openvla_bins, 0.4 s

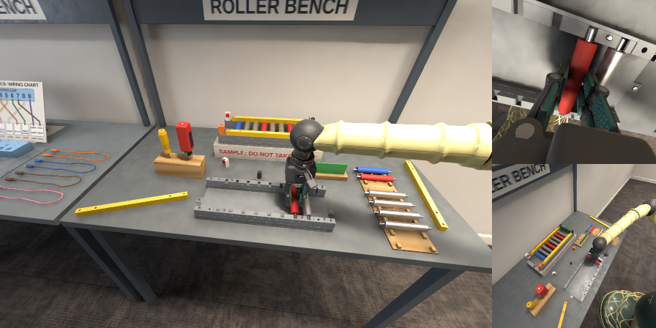R 159 112 658, 0 80 60, 99 6 -9, 24. Base. Camera 543, 0 -80 -61

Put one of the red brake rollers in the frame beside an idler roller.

128 130 129 128 128 128 0 128 128 128
